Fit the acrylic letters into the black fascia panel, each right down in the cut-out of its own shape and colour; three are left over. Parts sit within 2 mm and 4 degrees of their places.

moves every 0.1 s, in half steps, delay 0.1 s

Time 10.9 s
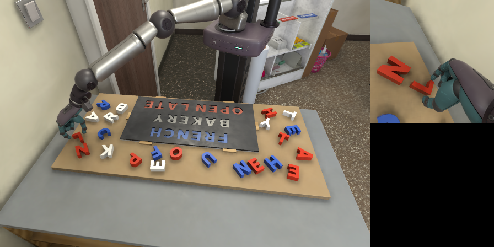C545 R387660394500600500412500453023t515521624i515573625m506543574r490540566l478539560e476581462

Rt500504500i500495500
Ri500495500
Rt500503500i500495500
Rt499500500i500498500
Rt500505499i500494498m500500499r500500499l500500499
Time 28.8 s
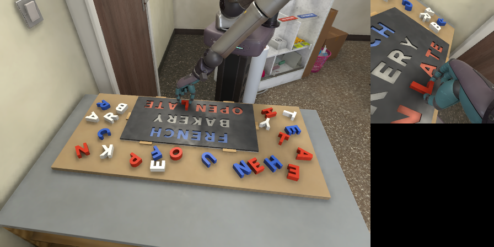C545 R496659441499599489401501516017t515524624i515567625m506545563r490543556l478541551e578539434

R499500507500498500500
R496500507500492500500
hold
R493500504500498500500
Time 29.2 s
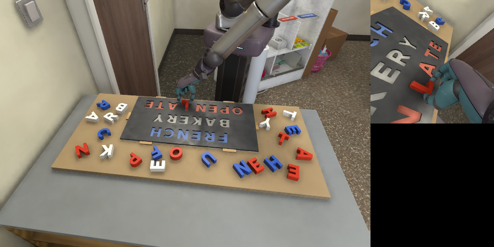C545 R496659442499599489401501516017t515524624i515567625m506545563r490543556l478541551e578539434

R496500501500506500500
R496500499500510500500
R497500497500506500500
R499500499500500500500
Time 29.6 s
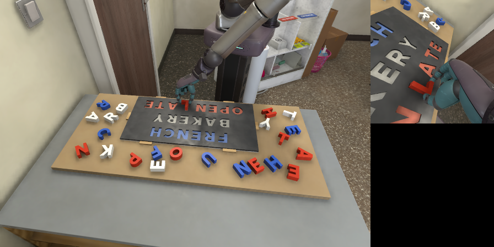C545 R496659442499599489402501518017t515524624i515567625m506545563r490543556l478541551e577539434

hold
R500500503
R501502504
R501506504
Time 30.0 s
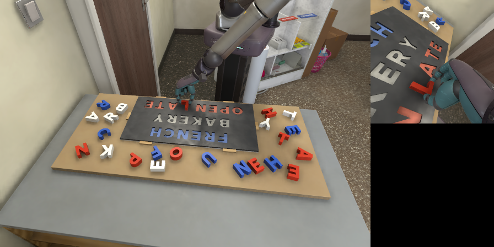C545 R496659441499599489402501518017t515524624i515567625m506545563r490543556l478541551e577539434

hold
hold
hold
R500494503
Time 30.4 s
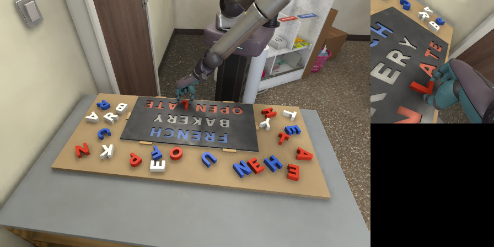C545 R496660442498599489402500518017t515524624i515567625m506545563r490543556l478541551e578540434

R500486503
R500484503
hold
hold
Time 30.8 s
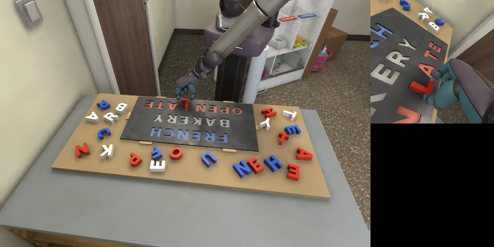C545 R496658442499599489402501518017t515524624i515567625m506545563r490543556l478541551e578537435

hold
hold
R499500501499498501500
R499502501497498503500
R499506501
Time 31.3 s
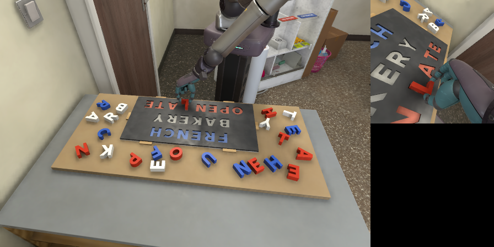C545 R496658442498599489401500517017t515524624i515567625m506545563r490543556l478541551e578538435

R500508503
R500510503
R500510503
hold
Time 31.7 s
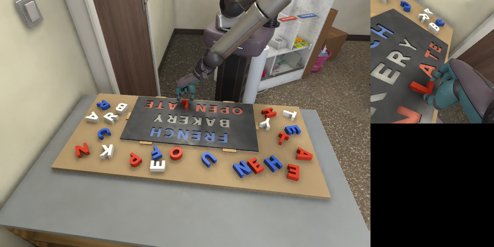C545 R496659442497599488401500517017t515524624i515567625m506545563r490543556l478541551e579540434

R500504503
hold
hold
Rt501507499i501494499
R499500501t500499500i500499500
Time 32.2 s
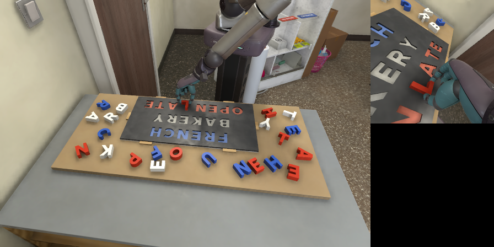C545 R496660442498599488401500517017t515524624i515567625m506545563r490543556l478541551e579540434

R499498501t500498500i500502500
Rt500496500i500504500
R500496503t500490500i500511500m500499503r500499502l500499502
R500490503t500480500i500518500m500500506r501497503l500499504
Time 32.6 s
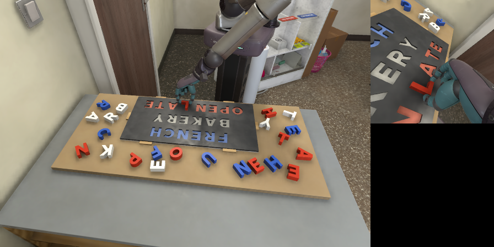C545 R496659441498599488401500517022t515521624i515571625m506545563r490543556l478541551e579540434

R500474503t500486500m500499507r500498506l500499503
R503460500500498500500t500493500m500500506r500499504l501499505
R520456494501492501500m500500505
R544462484503484500500m500500503r500500502l501499504
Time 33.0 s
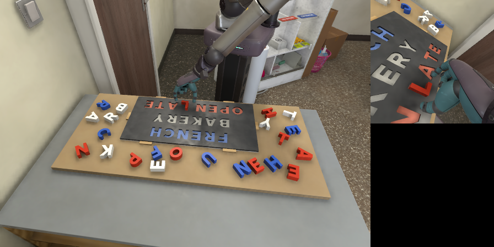C545 R496656441498599488401500516045t515505624i515587625m506544572r490540562l478540557e579537436

R581476470503474500500t500501500r500500502l500500502
R607488458504464499500m500500501r500500502
R627496452506458500500r500500502
R636498449506454500500r500500502
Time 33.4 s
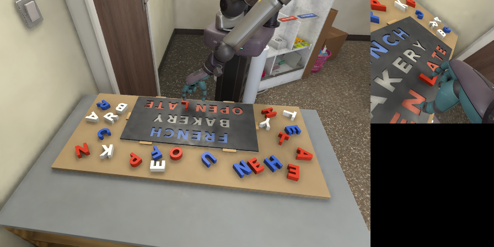C545 R509652436499599490400499502045t515506624i515588625m506544574r490540564l478539559e589532444

R639498446506454500500
R640498445506452500500
R640500445506452500500
R640500445506452500500
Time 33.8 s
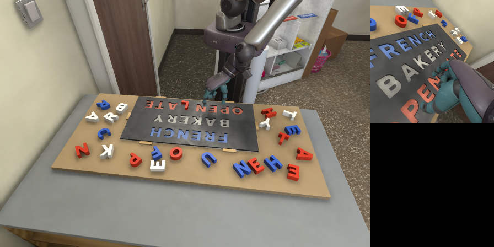C545 R533652426501600494404499474045t515506624i515588625m506544574r490540566l478539559e608531461

R639500446506454500500
R640500445504454501500e540494571
R639500446504454501500e531496562
R639500446504454501500
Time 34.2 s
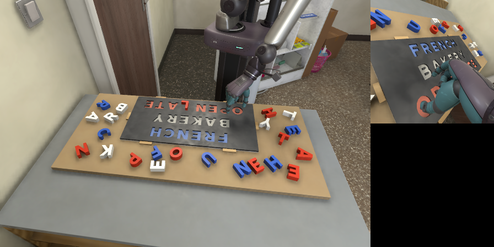C545 R553652419501600497412500453045t515506624i515588625m506544574r490540566l478539559e615531471

R629502450504456501500
R615508456504462501500
R588514466503470503500
R564518476501478501500
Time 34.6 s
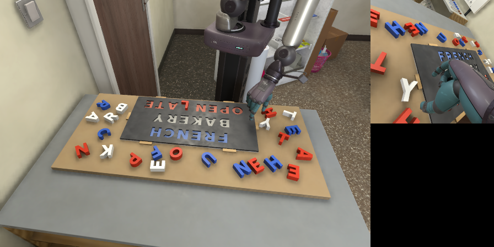C545 R573653411500600499425500434045t515506624i515588625m506544574r490540566l478539559e618531478

R538514487
hold
hold
hold
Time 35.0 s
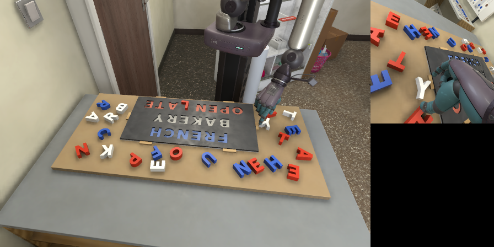C545 R579655409500600500430500429045t515506624i515588625m506544574r490540566l478539559e620533479

hold
R499504501t500504500i500496500
R497510503m500500499
R497520503m500499500
R497526503t500504500i500496500m500500499
R499526501t500499500i500499500m500500501
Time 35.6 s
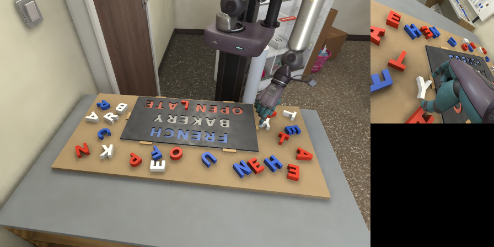C545 R579657409500600500430500429039t515509624i515584625m506543574r490540566l478539559e621536478

R499522501t500499500i500501500
Rt500499500
hold
R500502503
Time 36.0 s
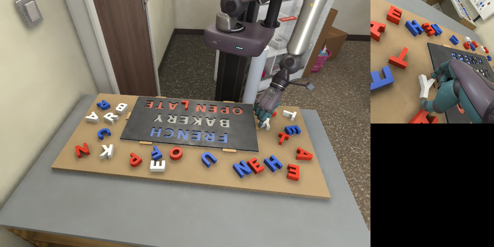C545 R579660409500600500430500429039t515510624i515584625m506543575r490540566l478539559e623538477

hold
hold
R499500501
Rt500505500i500495500
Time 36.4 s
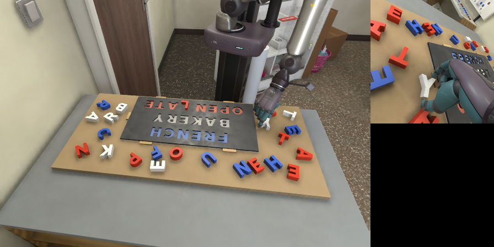C545 R579660409500600500430500429039t515510624i515584625m506543575r490540566l478539559e623538478

hold
Rt500505500i500495500
Rt500504500i500495500
Ri500495500
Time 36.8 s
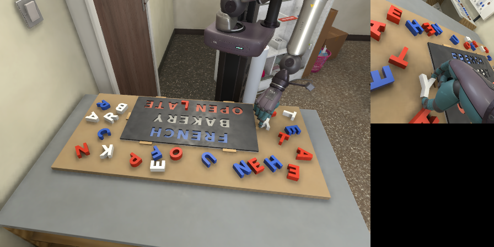C545 R579660409500600500430500429032t515515624i515580625m506543575r490540566l478539559e623538477

Rt500499500i500499500
Rt501504500i501496500m500500499
Rt501510499i501491499m500500497r500500497l501500498
Rt501513498i501488498
Rm500500497r500500497l501500497
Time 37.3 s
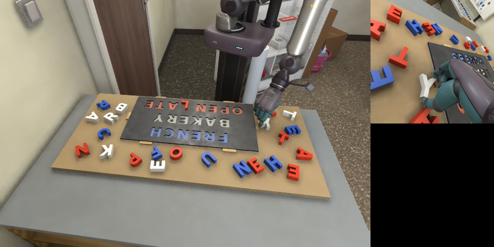C545 R579660409500600500430500429030t515516624i515578625m506544573r490540564l479539558e623538477

Rt500514498i501486498m500500497r500500497
Rm500500497r500500497l501500498
Rm500500497r500500497l500500498
Rm500500497r500500497l500500498
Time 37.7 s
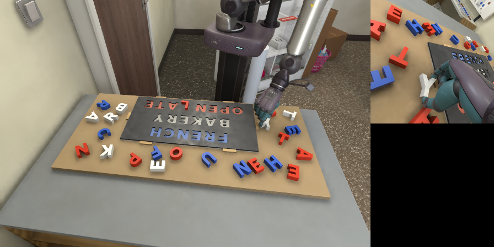C545 R579660409500600500430500429029t515517624i515577625m506544569r490540561l479539556e623538477

hold
R499496501m500500497r500501498l500501498
R499476501
R496456501
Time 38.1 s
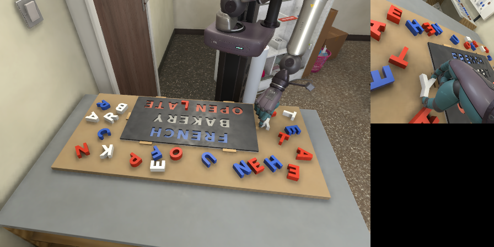C545 R579660409500600500430500429029t515517624i515577625m506544565r490540558l479540553e622538478

R476448504500498500500m500501498r499501499l500501499
R449452506500496500500
R411466510500490500500
R380478513500486500500r500502499l500501499
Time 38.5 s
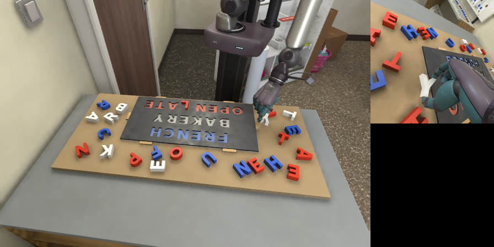C545 R575653409500600500431500428030t515517624i515577625m506545563r490541557l478541552e619532478

R359488514500484500500
R352492516500482500500e452504415
R349496518500482500500
R349498518500482500500
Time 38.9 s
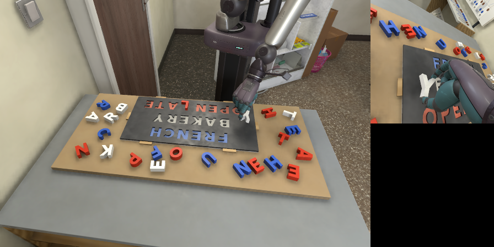C545 R551651411500600500439500421030t515517624i515577625m506545563r490543556l478542551e610530465

R349500518500482500500
R347498517500482500500e409532390
R347498520500484500500e398536393
R347498520499484499500e385538397
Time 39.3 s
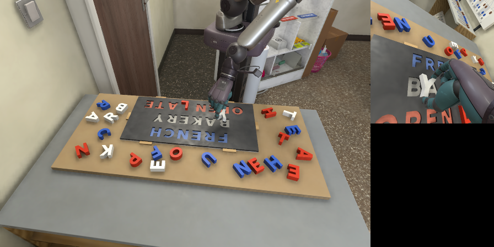C545 R527651413500600500447500415030t515517624i515577625m506545563r490543556l478542551e597534448

R349500518499482499500e373538404
R349500518499482499500e363540414
R349498518499482501500e359538426
R349498518499482501500e354538439
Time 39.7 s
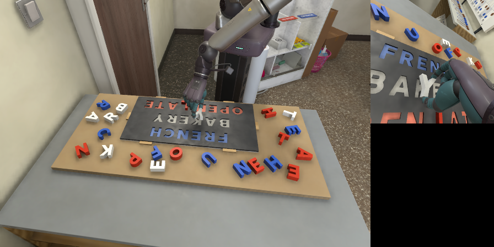C545 R506651415500600500454500411030t515517624i515577625m506545563r490543556l478542551e582539436

R354498518499484501500e357538453
R361500517500484500500e363538465
R376500517500486500500e377536476
R391504516500488500500e394534484
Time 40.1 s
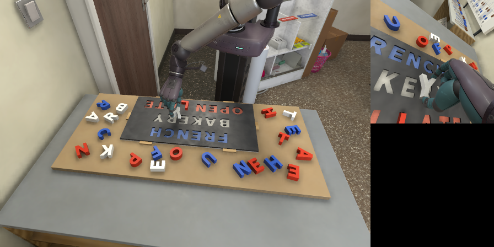C545 R481651418500600500463500407030t515517624i515577625m506545563r490543556l478542551e555546427

R411510513500490500500e411534490
R429514511500492500500e426532494
R449520508e445530496
R463522506499496501500e459528496
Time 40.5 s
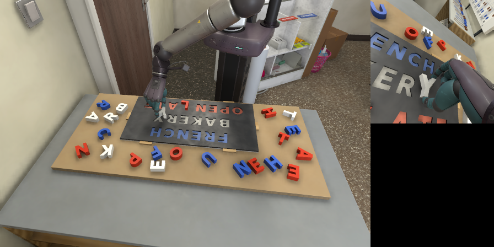C545 R468653419500600500468500405030t515517624i515577625m506545563r490543556l478542551e542551425

R479522504e472522497
R486516503e483518497
R494510503
R497504503500500500500
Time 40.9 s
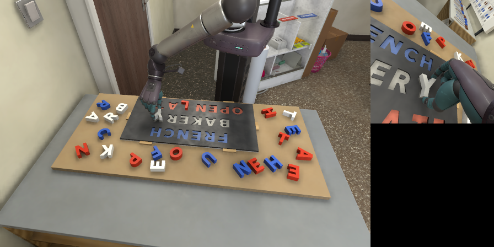C545 R466656419500600500469500405030t515517624i515577625m506545563r490543556l478542551e539553425

hold
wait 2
R500502500
R500506500
R500510500
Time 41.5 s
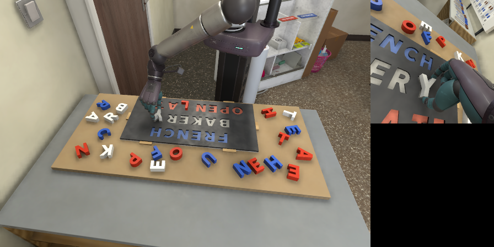C545 R466657419500600500469500405030t515517624i515577625m506545563r490543556l478542551e538554425

R500510503
R500512503
R500510503
R500508503
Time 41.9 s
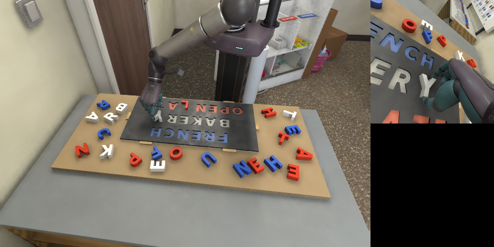C545 R466659419500600500469500405030t515517624i515577625m506545563r490543556l478542551e538556424

hold
hold
hold
R500498503t500510499i501490499
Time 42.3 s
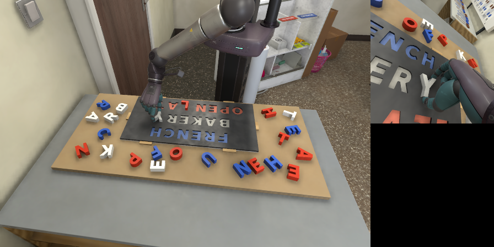C545 R466659419500600500469500405030t515516624i515578625m506545563r490543556l478542551e538556424

R500496503t500503500i500497500
Rt500499500i500501500
R499494501t500497500i500503500
R499494501t500495500i500505500
R499490501t500492500i500508500m500499505r500498504l501498503
R501476501t500494500i500505500m500500506r500499504l501497504
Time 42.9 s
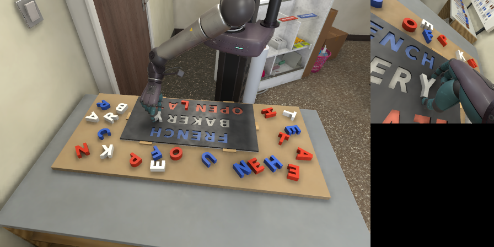C545 R465659419500600500469500405035t515513624i515581625m506545563r490543556l478542551e538556424

R499464501m500500506r500500505l500499503
R483460494500498500500m500500506r500499505l500500502e497480506
R460466486500496500500m500499505r500499505l500500502e480492506
R429476472500494500500r500499503e455510506
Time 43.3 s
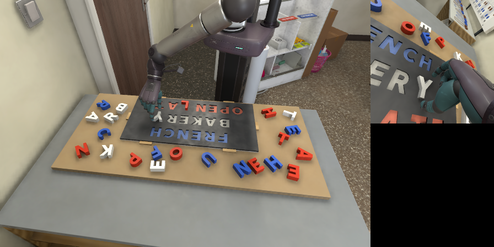C545 R465655419500600500469500405043t515507624i515586625m506544571r490541562l478540555e538553425

R405488459500492500500t500501500r500500502l500500502e434524507
R390494452500492500500e419536510
R383498451500492500500l500500502e409544514
R380498451500492500500e407546520
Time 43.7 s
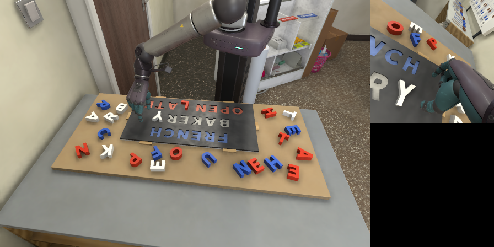C545 R452652413500600500473500404042t515507624i515586625m506543574r490540565l478540557e530555426

R380498451500490500500l501500501e404550525
R381498449499490501500e400552533
R383500451499490501500l501499501e398558540
R391504453499492501500
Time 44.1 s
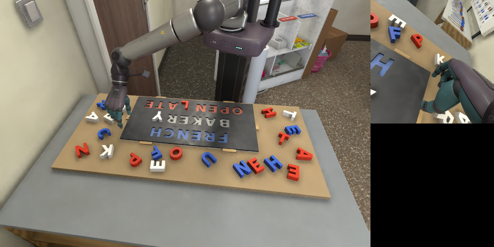C545 R431652404500600501479501402042t515508624i515586625m506543574r490541566l479540559e511565431

R404508458499494501500
R425514467499496501500
R446516477497496500500
R470512487
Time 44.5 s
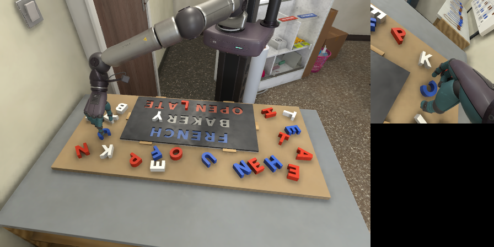C545 R416653397500600501482501402042t515508624i515586625m506543574r490540566l479539560e498573438

hold
hold
R500500500
hold
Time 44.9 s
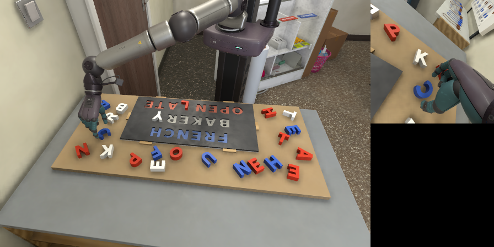C545 R413655396501600500483500401042t515508624i515586625m506543574r490540566l479539560e496575440

hold
R501502501500506500500t500499500
R503504503501512501500t501504500i501495500l500500499
R503506503500516500500t500502500i500498500l499500500
R504506501500516500500t500504500i500496500l500500499
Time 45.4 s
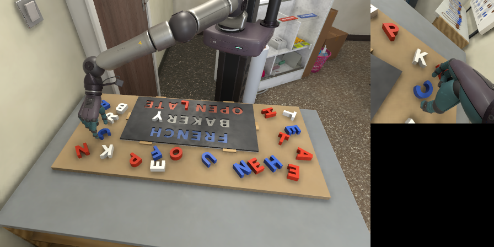C545 R413655396500600500481500402041t515508624i515585625m506543574r490540566l479539559e496575439

R503512500t500499500i500501500l500500501
R501520501t500499500
R501524501t500499500
R501522501
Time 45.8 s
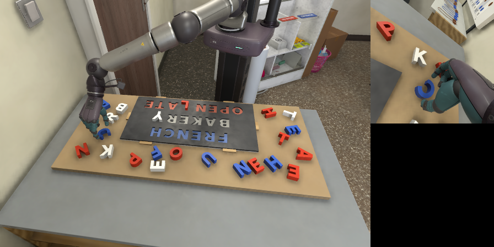C545 R413658396501600500474500403039t515510625i515584625m506543574r490540566l478539560e498576438

R501514501
hold
hold
hold
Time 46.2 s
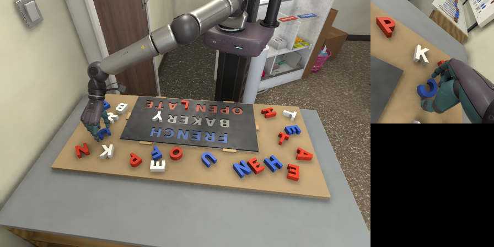C545 R413660396500600500474500403039t515510624i515584625m506543574r490540566l478539560e498577438

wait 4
R504498501
hold
hold
R501498501
hold
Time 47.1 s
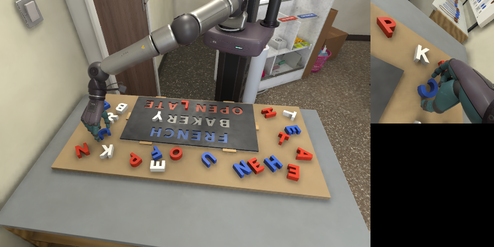C545 R414660396500600500474500403039t515510624i515584625m506543574r490540566l478539560e498577438

hold
Rt500504500i500495500
hold
Rt500504500i500495500
Rt500504500i500495500
Ri500495500
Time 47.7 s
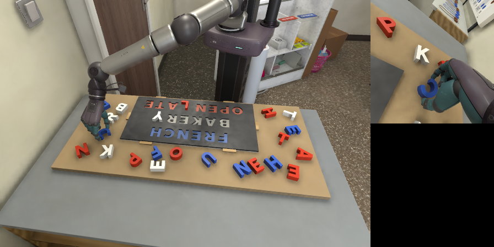C545 R414660396500600500474500403032t515514625i515578625m506543574r490540566l478539560e498577438

Rt500504500i500495500
Rt500502500i500498500l501500499
Rt501507499i501493499m500500499r500500499l501500498
Rt501512498i501488498m500500497r500500497l501500497
Rt501513498i501488498
Rt501514498i502486497m500500497r500500497l501500497
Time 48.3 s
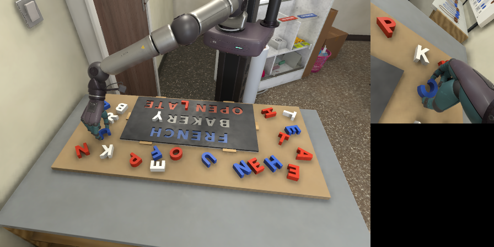C545 R414660396500600500474500403028t515516624i515575625m506543572r490540564l479539558e498577438

Ri502486497m500500497r500500497
Rm500500497l500500498
Rm500500497r500500497l500500498
hold
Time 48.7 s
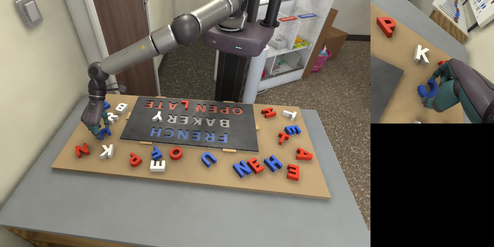C545 R414660396500600500474500403028t515516624i516574625m506543568r490540560l479539554e498577438

Rm500500497r500501497l500501498
hold
R501486501
R501464501m500501498r499501499l500501499
R510448507500504500500
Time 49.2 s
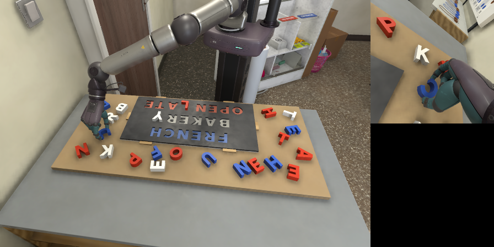C545 R414660396501600500474500403028t515516624i516574625m506543565r490541558l479540552e498577438

R524448516500512500500
R547458527500524500500m500501499r500501499l500501499
R572470538500538500500
R591482548501546501500e620444445
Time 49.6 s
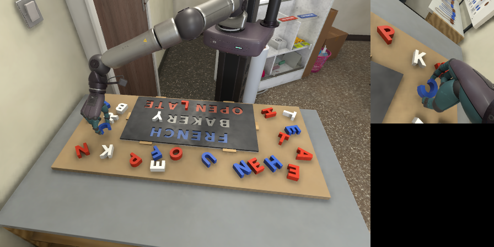C545 R416653397500600500469500405028t515516624i516574625m506545563r490542557l478541552e503570435

R602490554501552501500
R602496557501552501500
R600496555500554500500
R598500555501554499500
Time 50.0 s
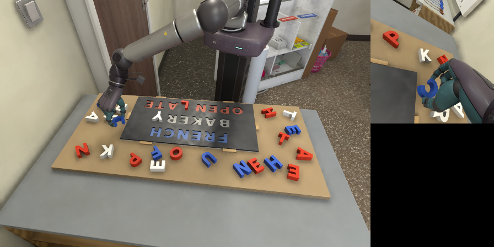C545 R431651405500600500445499416029t515516624i516574625m506545562r490542556l478542551e522561427

R596500551501554499500e610466486
R592500547501554499500e610470492
R588500542501554499500
R583498538500554500500
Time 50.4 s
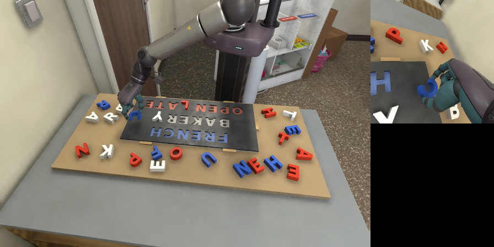C545 R447651413500600500421500439029t515516624i516574625m506545562r490542556l478542551e544553424

R579500534500552500500
R574498528500552500500
R569500524501554499500e538426530
R559502520503550500500e500406540
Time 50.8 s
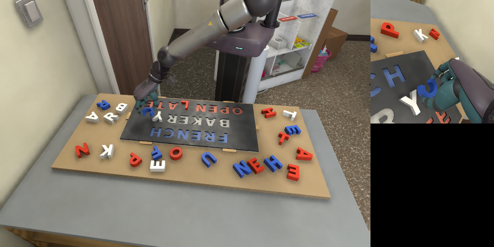C545 R459651418500600499408500461029t515516624i516574625m506545562r490542556l478542551e554548426

R547502513501542501500e448388555
R535500507500534500500e391374575
R530494501499530501500e380388578
R531492500500534500500e394416569
